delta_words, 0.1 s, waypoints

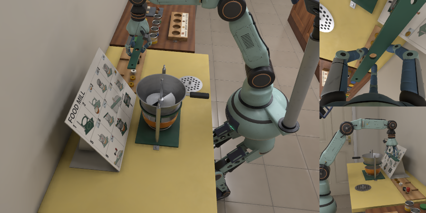R -75 656 1003, -4 100 2, -99 -4 12, 54, tips 0 -21 145, 34 25 147, -34 25 147. Base. Camera 882, 3 71 70, 100 -4 0

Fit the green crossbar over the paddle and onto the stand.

R right 36 up 44 near 89 tipnear 1 cw 1 tipright 2 close 15t500509496i500495500m500495500 B500500500
